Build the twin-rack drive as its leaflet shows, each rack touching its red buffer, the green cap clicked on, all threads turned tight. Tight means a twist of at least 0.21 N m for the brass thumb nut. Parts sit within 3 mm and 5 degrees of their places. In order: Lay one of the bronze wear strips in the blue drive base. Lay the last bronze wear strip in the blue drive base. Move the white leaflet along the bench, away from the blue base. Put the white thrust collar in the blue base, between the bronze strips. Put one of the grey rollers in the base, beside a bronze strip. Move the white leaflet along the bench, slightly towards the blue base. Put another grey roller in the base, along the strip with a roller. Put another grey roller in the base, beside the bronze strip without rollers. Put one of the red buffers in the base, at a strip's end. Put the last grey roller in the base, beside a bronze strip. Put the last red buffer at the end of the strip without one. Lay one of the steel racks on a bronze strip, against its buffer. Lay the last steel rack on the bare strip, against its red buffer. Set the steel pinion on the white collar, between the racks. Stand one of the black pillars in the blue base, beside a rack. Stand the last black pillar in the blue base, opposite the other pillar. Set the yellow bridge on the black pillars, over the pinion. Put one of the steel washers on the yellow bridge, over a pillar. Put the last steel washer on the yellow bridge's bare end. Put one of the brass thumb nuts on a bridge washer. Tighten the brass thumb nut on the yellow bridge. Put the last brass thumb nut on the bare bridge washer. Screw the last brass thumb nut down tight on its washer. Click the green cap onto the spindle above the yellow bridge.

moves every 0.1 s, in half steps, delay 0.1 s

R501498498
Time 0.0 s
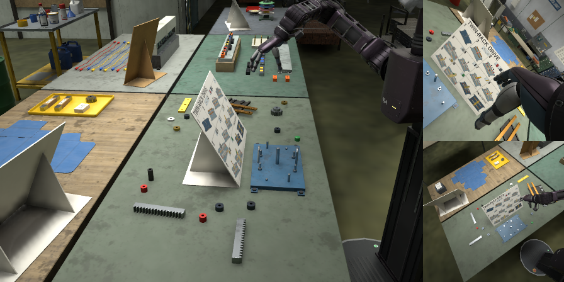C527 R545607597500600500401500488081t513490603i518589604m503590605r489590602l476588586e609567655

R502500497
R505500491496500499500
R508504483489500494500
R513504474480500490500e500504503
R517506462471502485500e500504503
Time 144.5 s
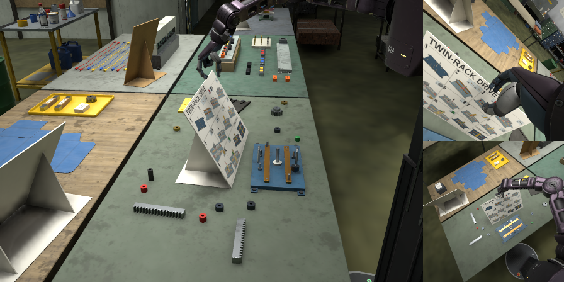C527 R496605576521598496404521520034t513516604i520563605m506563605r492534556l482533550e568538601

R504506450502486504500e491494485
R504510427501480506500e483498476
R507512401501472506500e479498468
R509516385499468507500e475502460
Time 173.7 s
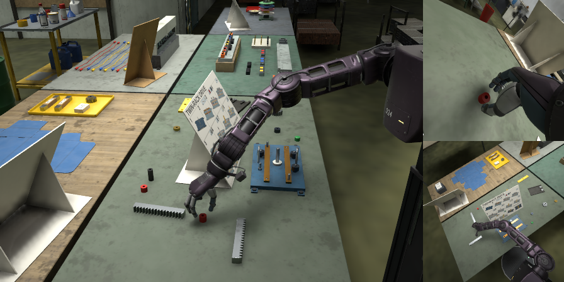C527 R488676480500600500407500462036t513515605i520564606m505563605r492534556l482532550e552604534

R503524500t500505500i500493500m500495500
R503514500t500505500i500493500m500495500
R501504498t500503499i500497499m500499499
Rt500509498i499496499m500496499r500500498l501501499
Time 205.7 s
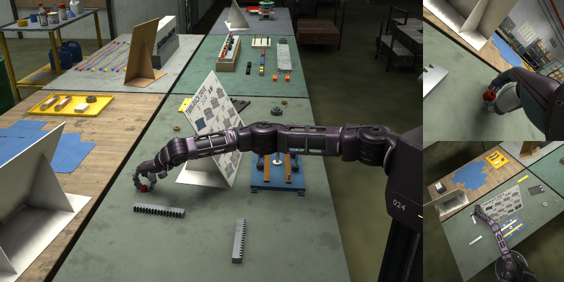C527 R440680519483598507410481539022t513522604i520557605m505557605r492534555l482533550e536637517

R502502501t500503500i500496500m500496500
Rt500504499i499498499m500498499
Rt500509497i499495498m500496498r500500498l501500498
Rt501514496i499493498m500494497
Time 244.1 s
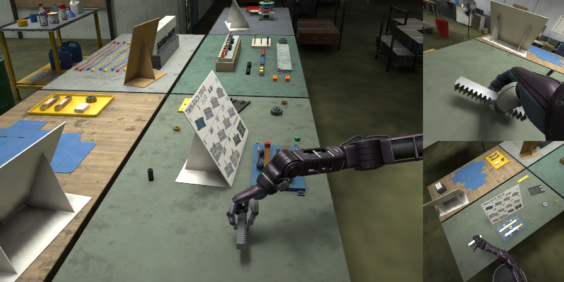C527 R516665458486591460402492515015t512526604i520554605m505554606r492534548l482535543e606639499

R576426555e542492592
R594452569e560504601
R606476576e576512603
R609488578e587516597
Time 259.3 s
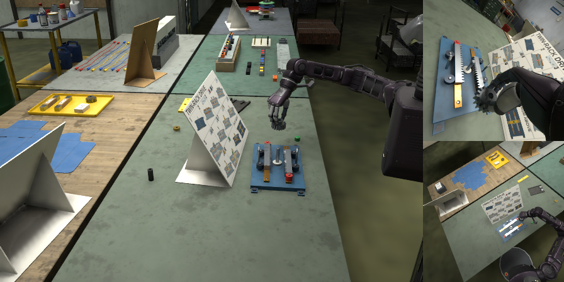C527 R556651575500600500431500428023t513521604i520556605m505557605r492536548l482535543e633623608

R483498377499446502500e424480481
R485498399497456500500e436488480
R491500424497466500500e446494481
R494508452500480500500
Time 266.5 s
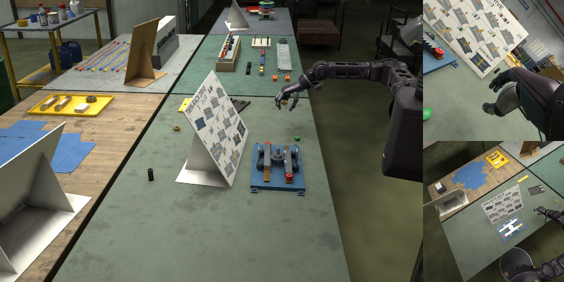C527 R570657622481598501402481507032t512517604i520561605m505562605r492534556l482533550e666618608

hold
hold
hold
B500501500
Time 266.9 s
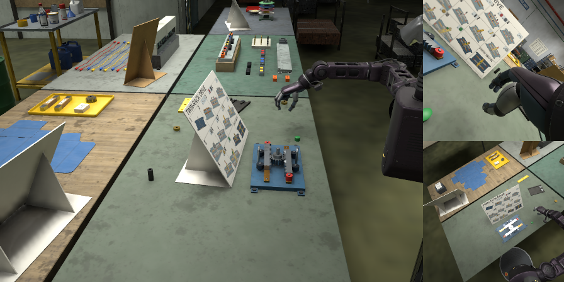C527 R569657622481598501402481507032t512517604i520561605m505562605r492534556l482533550e666618608

B498506500
B494517499
B489530498
B485541497
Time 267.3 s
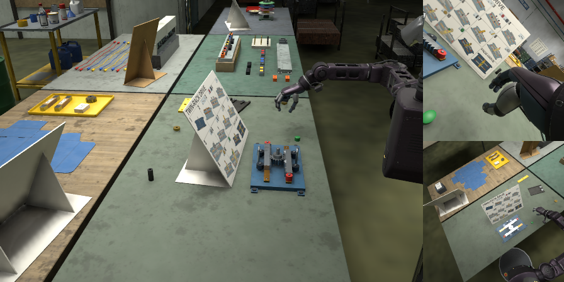C527 R569657616481598501402481508032t512517604i520561605m505562605r492534556l482533550e665618601

B482550497
B480557497
B478560497
B478561497
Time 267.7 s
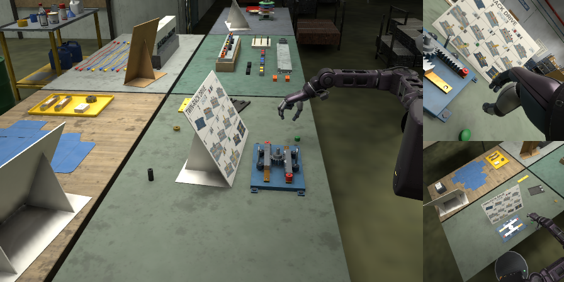C527 R569657592481598502402481508032t512517604i520561605m505562605r492534556l482533550e665618577

B479559496
B481553497
B484545497
B487536498
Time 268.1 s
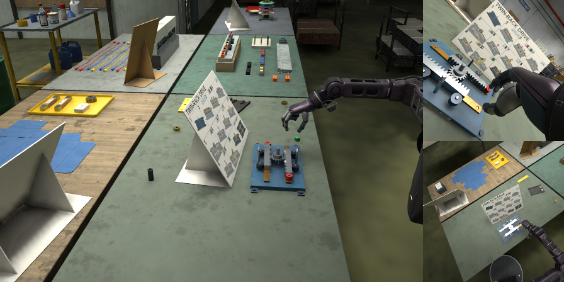C527 R569656568481598502402481509032t512517604i520561605m505562605r492534556l482533550e664618553

B492525498
B496512500
B497507500
B494514499
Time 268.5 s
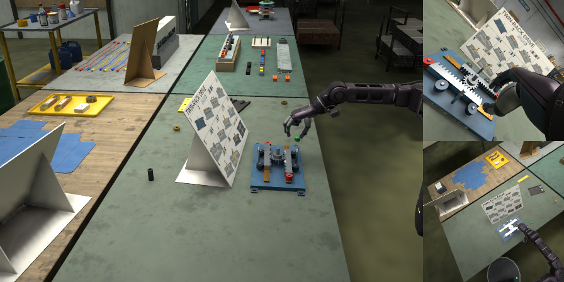C527 R568657561481598502402481510032t512517604i520561605m505562605r492534556l482533550e664618545

B489526497
B484539497
B481548496
B478556496
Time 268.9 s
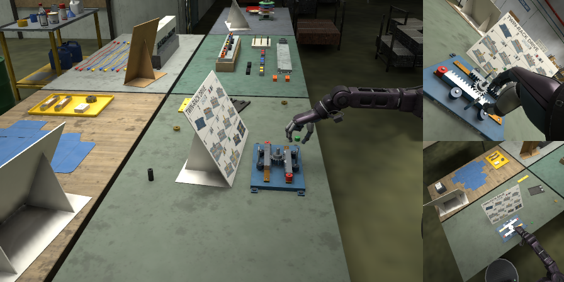C527 R569657546481598502402481510032t512517604i520561605m505562605r492534556l482533550e664618529

B477559495
B476559495
B476559495
B478554496
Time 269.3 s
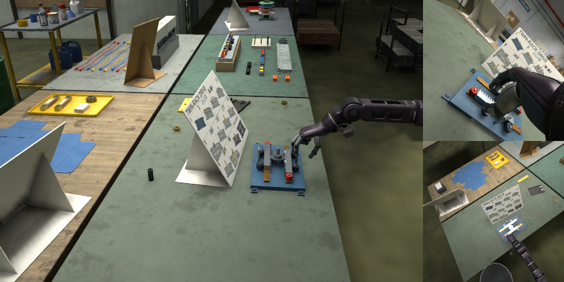C527 R569657523481598502402481512032t512517604i520561605m505562605r492534556l482533550e664618508

B482546496
B486536497
B490525498
B495512499
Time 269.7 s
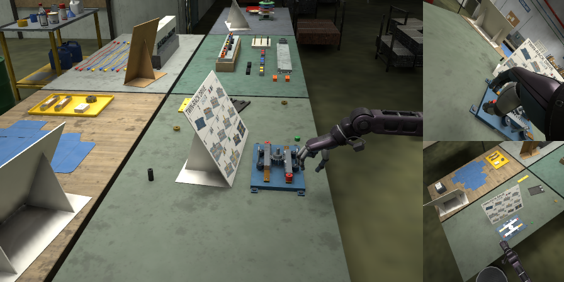C527 R569656503481598503403481513032t512517604i520561605m505562605r492534556l482533550e664618484

B498509500
B499517499
B498533498
B497547497
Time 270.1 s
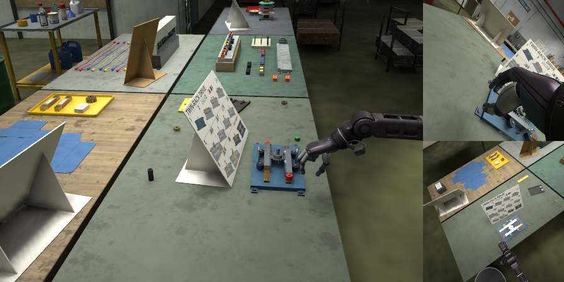C527 R567657498481598502403481513032t512517604i520561605m505562605r492534556l482533550e662618477

B496555497
B496557497
B497553498
B498542498
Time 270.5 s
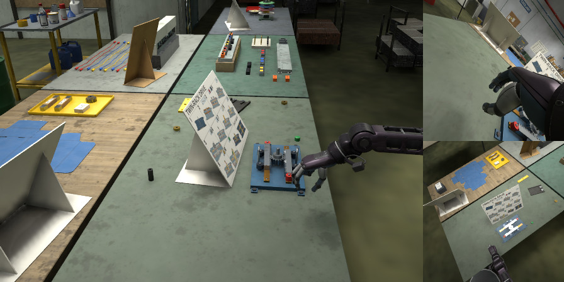C527 R559656475481598503403481514032t512517604i520561605m505562605r492534556l482533550e654618455

B498528498
B499513499
B503510499
B510519499
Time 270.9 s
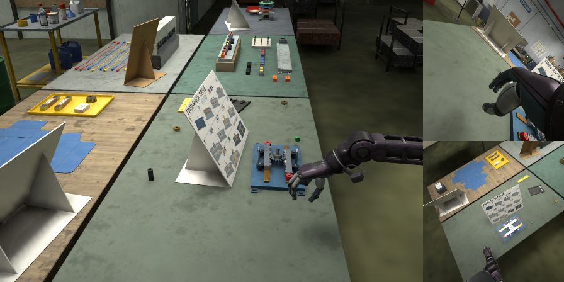C527 R556657469481598503403481514032t512517604i520561605m505562605r492534556l482533550e650618448

B517534498
B522545497
B524551496
B523551496
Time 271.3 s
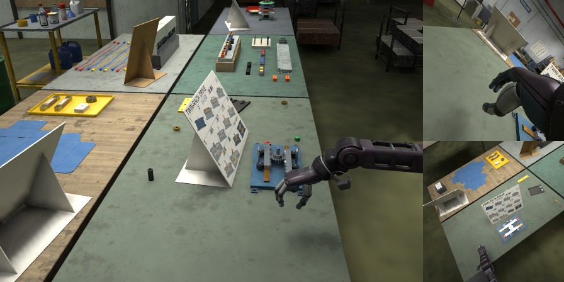C527 R541656457481598503403481515032t512517604i520561605m505562605r492534556l482533550e636618436

B520545497
B516535497
R504500501 B510520498
B506509499
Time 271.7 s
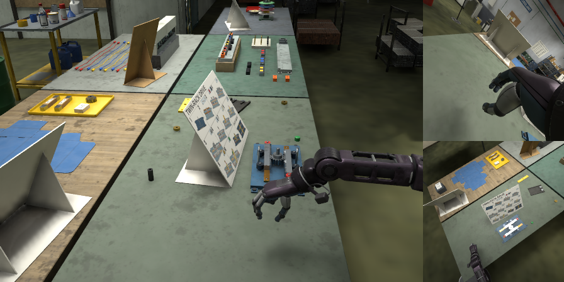C527 R529657448482598503403481516032t512517604i520561605m505562605r492534556l482533550e624618426

B511508499
B523516498
B536525496
B544532496
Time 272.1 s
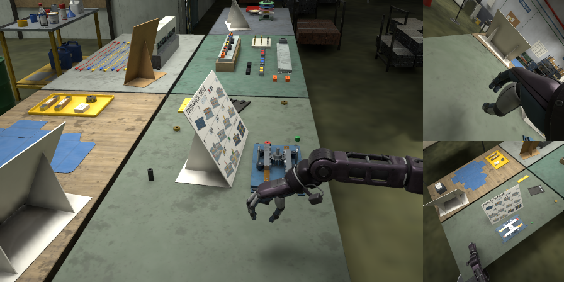C527 R521656448481598503403481517032t512517604i520561605m505562605r492534556l482533550e614618424

B546534496
B543532496
B536526496
B525518497
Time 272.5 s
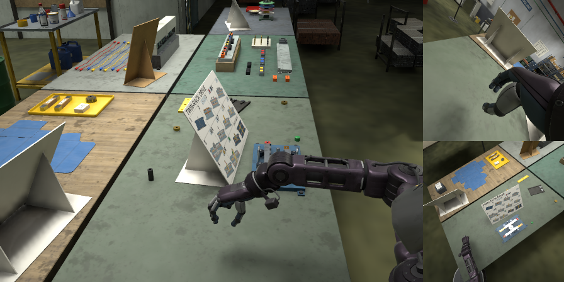C527 R501657445482598503403481517032t512517604i520561605m505562605r492534556l482533550e598618422

B512508499
B506503500
B512504499
B523507498
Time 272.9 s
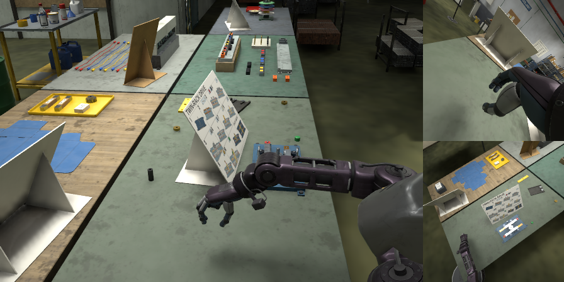C527 R496656445481598503404481518032t512517604i520561605m505562605r492534556l482533550e588618421

B533511497
B543515497
B550517496
B557519495
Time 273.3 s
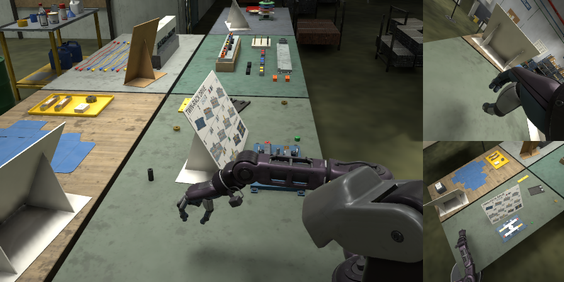C527 R478656449481598504404481519032t512517604i520561605m505562605r492534556l482533550e571618424

B561520495
B564522495
B566522495
B565522495
